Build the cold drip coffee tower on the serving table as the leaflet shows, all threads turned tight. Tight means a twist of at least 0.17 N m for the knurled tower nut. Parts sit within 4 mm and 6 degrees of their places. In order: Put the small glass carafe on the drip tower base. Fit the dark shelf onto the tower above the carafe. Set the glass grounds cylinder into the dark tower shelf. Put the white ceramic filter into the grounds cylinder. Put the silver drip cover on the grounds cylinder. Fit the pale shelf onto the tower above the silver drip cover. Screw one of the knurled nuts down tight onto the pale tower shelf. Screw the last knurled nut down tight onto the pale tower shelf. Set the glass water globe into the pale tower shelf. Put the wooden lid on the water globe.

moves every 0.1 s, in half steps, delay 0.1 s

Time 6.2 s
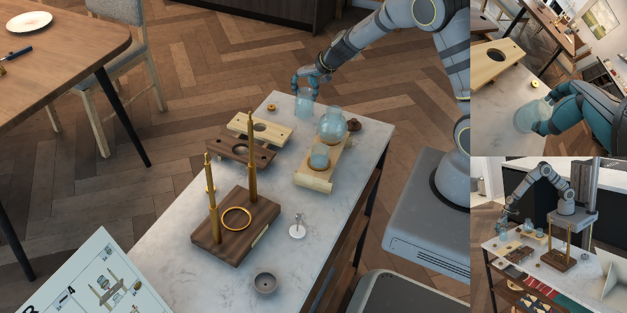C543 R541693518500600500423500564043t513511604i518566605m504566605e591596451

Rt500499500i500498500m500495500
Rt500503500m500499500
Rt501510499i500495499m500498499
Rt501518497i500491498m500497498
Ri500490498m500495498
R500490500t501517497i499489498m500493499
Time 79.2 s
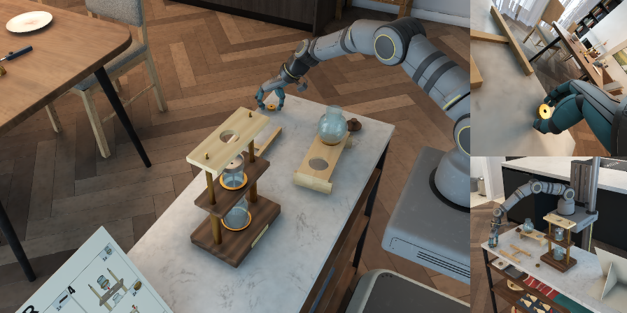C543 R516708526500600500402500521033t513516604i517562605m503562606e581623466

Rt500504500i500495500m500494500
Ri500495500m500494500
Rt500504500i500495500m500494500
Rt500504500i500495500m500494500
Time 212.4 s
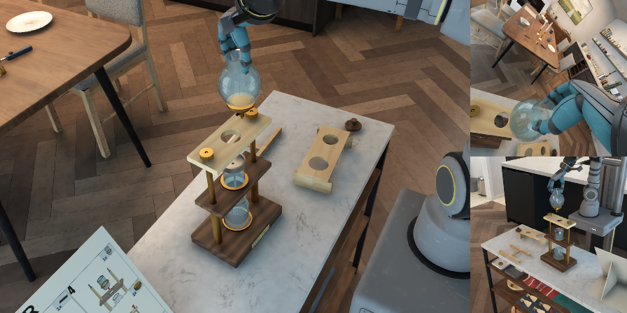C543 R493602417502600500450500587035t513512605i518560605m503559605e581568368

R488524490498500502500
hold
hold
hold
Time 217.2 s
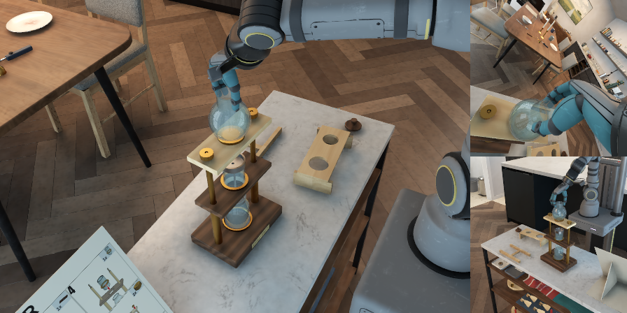C543 R490617414500600501451499587040t512509605i518562606m505561606e580568370

R523456522t500492500i500511500m499512500
R553468546t500496500
R583484570500498500500t500500499i500504499
R611500594500494500500t500502500
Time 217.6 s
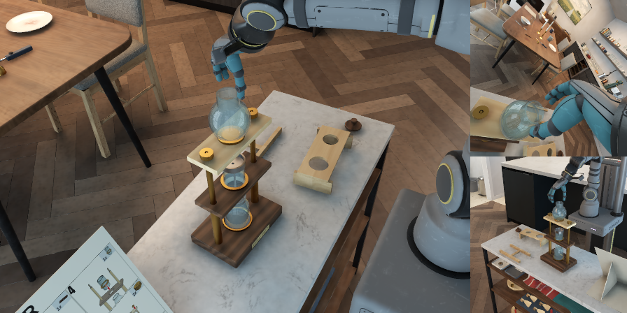C543 R494610418501600501451500587058t512503605i518573606m504573606e581568362

R626510609500490502500
R634522616500488502500
R636532617500486500500
R632546618500484500500
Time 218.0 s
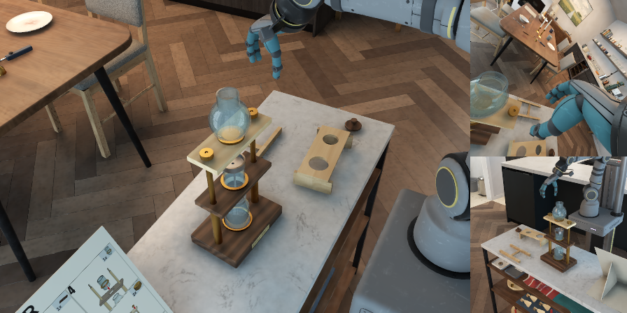C543 R510611432500600501447499585057t512505605i518574605m504574606e584569358

R628560617500482498500
R619578613500482500500
R610594609500480498500
R598612601502480500500
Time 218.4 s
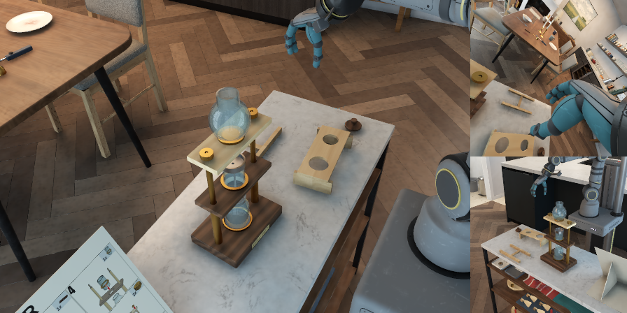C543 R532621452499600500438500579057t512505605i518574605m504574606e587567366

R589624597502478498500
R582634593502480498500
R577638592502480498500
R575640590502480500500
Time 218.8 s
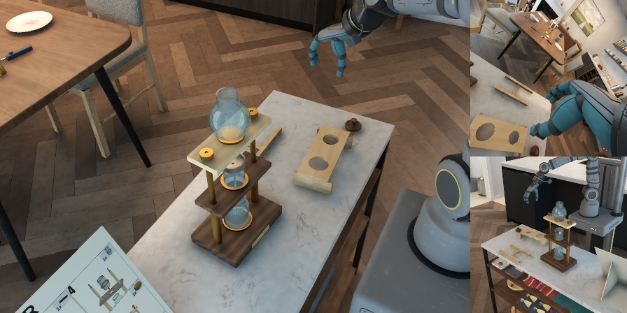C543 R545638465499600500431500572057t512505605i518574605m504574606e586567377

R575640590502480500500e514542638
R575642588502480500500e527556640
R573642588502482500500e538572637
R572642587502484500500
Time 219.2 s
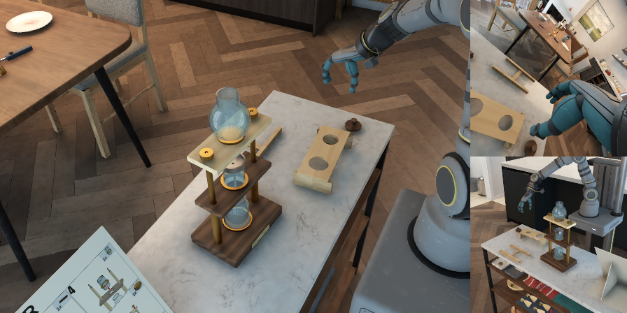C543 R558662481500600500423500564057t512505605i518574605m504574606e588576403

R570640587502486500500
R567634582502488500500
R562622577
R548598559
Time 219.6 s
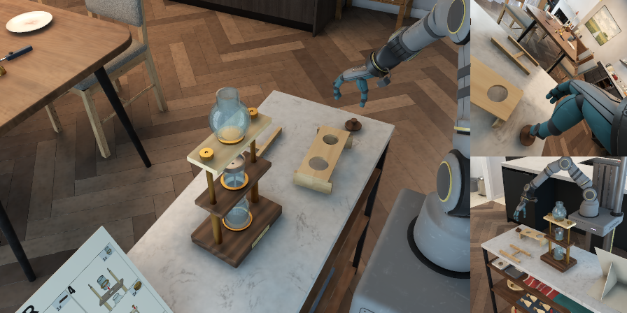C543 R569684494500600500418500557057t512505605i518574605m504574606e595592421

R534570544
R520538524
R509518512
hold
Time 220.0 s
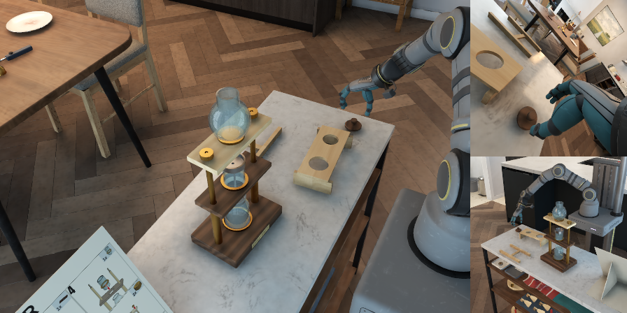C543 R575695501500600500418500557057t512505605i518574605m504574606e597600427

R498500500500500500500
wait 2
R497506497t500504500i500493501m500494500
R495516495t500510500i500489501m500489500
R492530493t500511500i500495500
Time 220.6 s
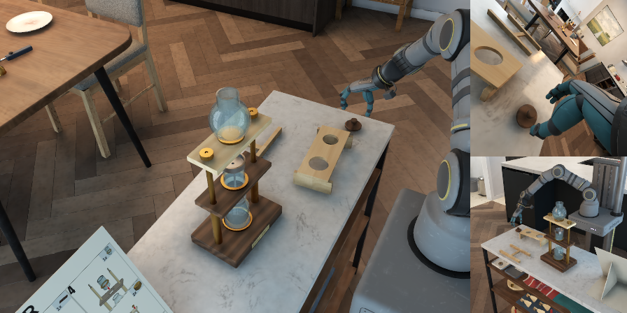C543 R575696501500600500418500557052t512506605i518571606m504571606e597601427

R492542492500498500500i500496500
R492542493t500503500i500497500
R497536495m500498499
R500522498t501507499i500493499m500496499
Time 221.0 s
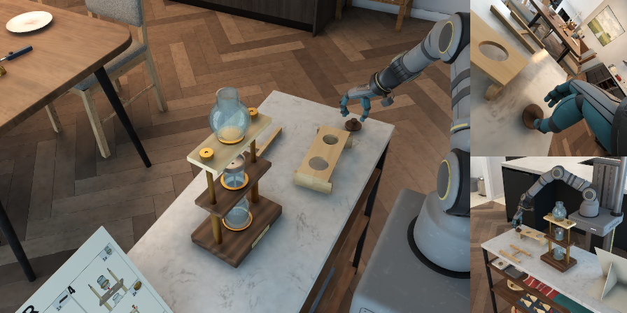C543 R574702500500600500417500556036t512515605i518564606m504563606e598604429

Rt500501500i500499500m500499500
Rm500501500
R498500500i500502500
hold
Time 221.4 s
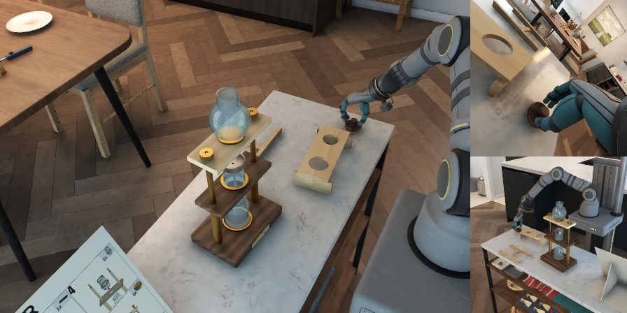C543 R574704500500600500417500556033t513517605i518562606m504562605e599605429

hold
hold
hold
R498498498
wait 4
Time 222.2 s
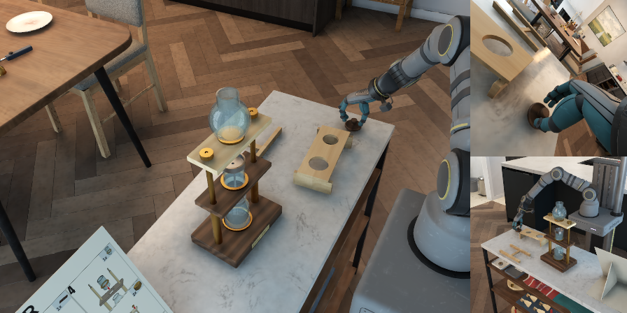C543 R574704500500600500417500556034t512516605i518562605m504563605e598605429

R500500500t500507500i500495500m500495500
R500502500
Ri500495500
Rt500506500i500495500m500495500
Rt500505500i500495500m500495500
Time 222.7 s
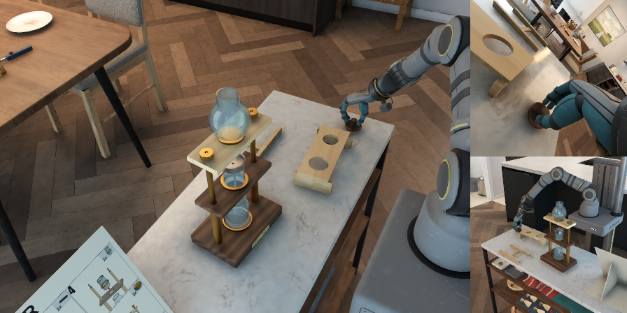C543 R574704500500600500417500556021t513523605i518556605m504557605e599605429

Rt500505500i500495500m500495500
Rt500506500i500495500m500495500
Rt500504500i500495500m500495500
Rt500504499i500498500m500499500
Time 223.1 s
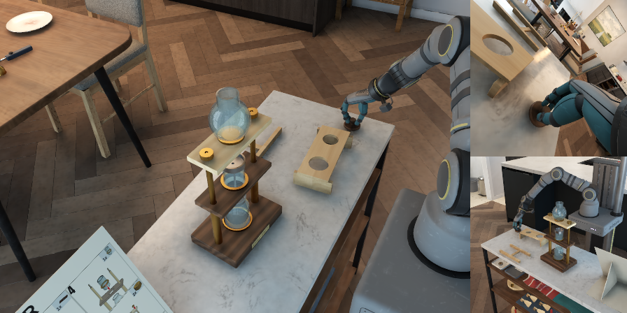C543 R574704500500600500417500556013t513527605i518552606m504553606e599605429

Rt501509497i499496498m500498499
Rt501514495i499493497m500497498
Rt501515495i499492497m500496498
Rt501515495i500490497m500494498
Rt501514495
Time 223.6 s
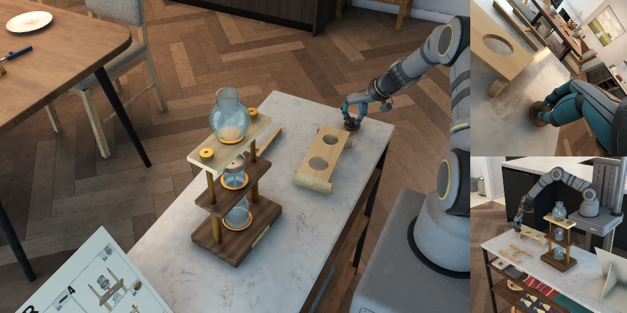C543 R574704500500600500417500556011t513529605i518551605m503553605e599605429

R498492498t501510497i500493498m500495498
R498478498
R490454490
R474426475
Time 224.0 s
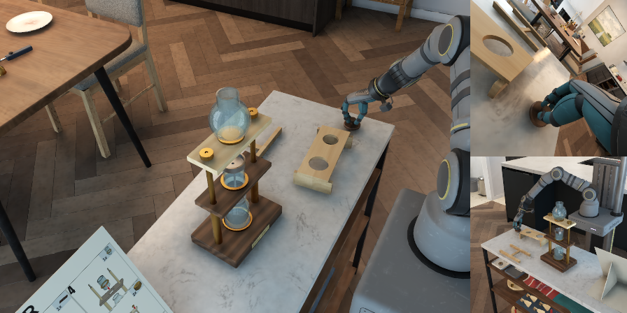C543 R574703499500600500417500556010t513529605i518550605m503553605e598604429

R458404458500496500500
R445390445500492500500
R439384436498486498500t500512496i499493498m501495498
R434384433498484498500t501513496
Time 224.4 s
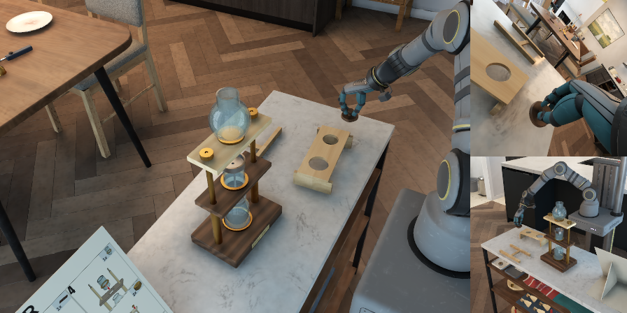C543 R568688493500600501416499554010t513529605i518550605m503552605e595590420

R433384429498480500500t501514495i499491497m501494498
R431384429500478500500
R431384429500478500500
R431386427498476500500
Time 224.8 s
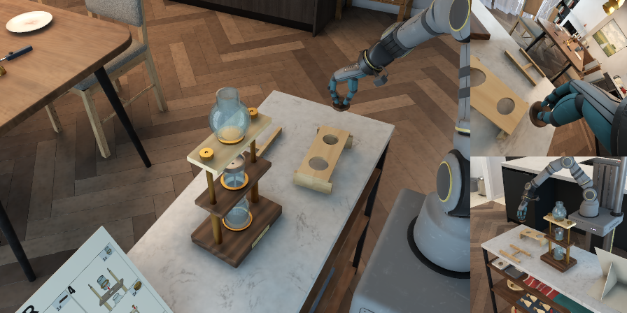C543 R557670483500600500411500545010t513529605i518550605m504553606e590578407

R431388427498474500500
R431388427498472500500
R429388428498472500500
R429388428500472500500
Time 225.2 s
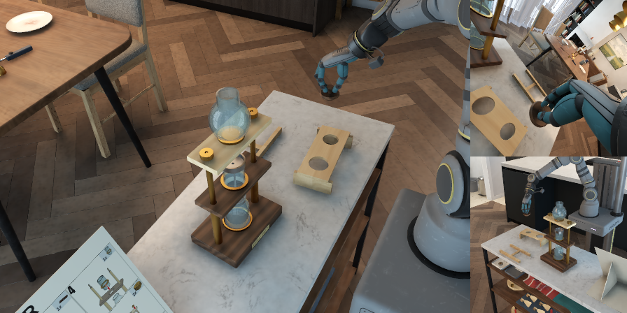C543 R546653471500600500405500532010t513529605i518550605m504553606e587572395

R429388428500470500500
R429388428500470500500
R429388428498470500500
R428390426498470500500
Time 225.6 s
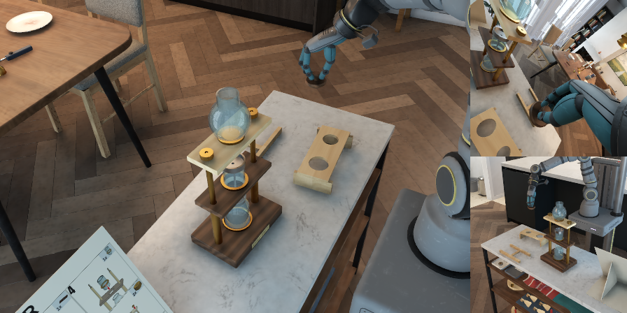C543 R535635460500600501402500517010t513529605i518550605m504553606e585569385

R428392424498470500500
R426396422500470500500
R420404417500472500500
R416414414500474500500
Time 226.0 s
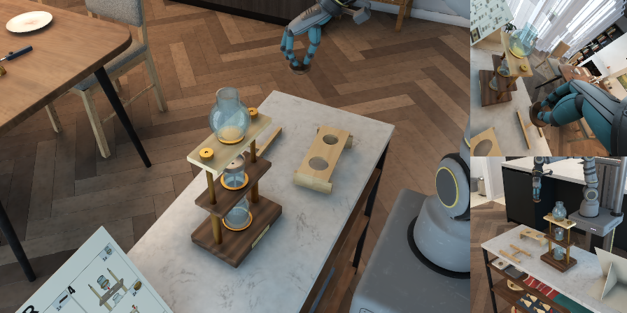C543 R524618448500600500400500501010t513529605i518550605m504553606e584568380

R410424407498474500500
R405436404498476500500
R402448399498476500500
R400460397500478500500
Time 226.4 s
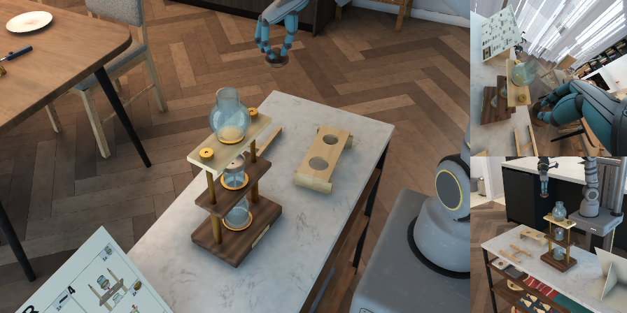C543 R512608435500600500401500489010t513529605i518550605m504553606e583568378

R402472399500480500500
R408486406500484502500
R424502425498488502500
R450518450
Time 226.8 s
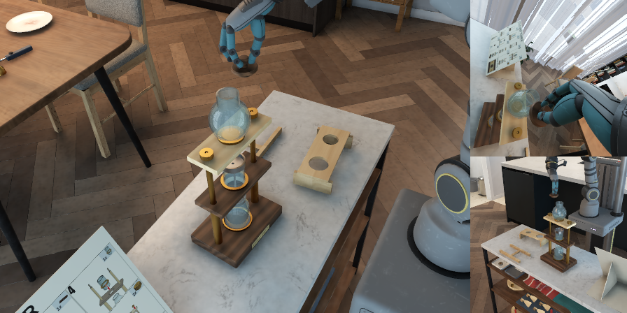C543 R495602418501600501403501477010t513529605i518550605m504553606e580568379

R474522475
R490518492500498500500
Rm500493497
hold
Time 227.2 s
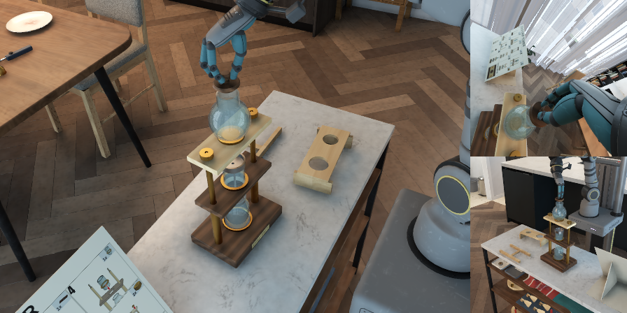C543 R490605413500600500403500475010t513529605i518550605m504553606e579568379

hold
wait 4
R501498504
hold
hold
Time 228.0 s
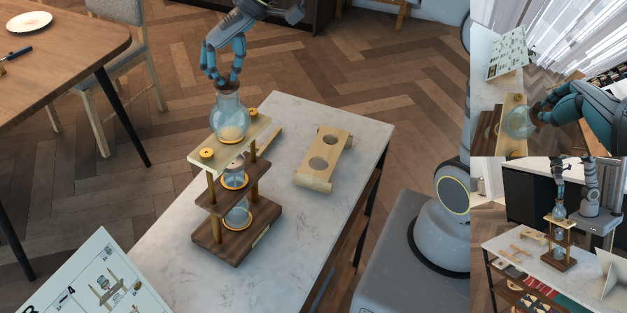C543 R490605413500600500403500475010t513529605i518550605m503552605e579568380

R500500502
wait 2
R500500500498500500500
R502500500494500499500
hold
R502504502494500499500
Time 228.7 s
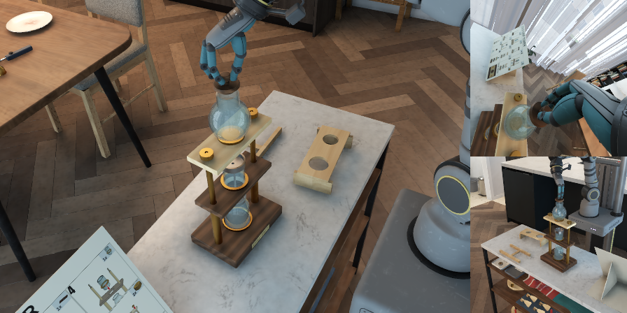C543 R491605413500600499403500475010t513529605i518550605m503552605e579568380

R502508502
R502512502
R500512502
R500510502
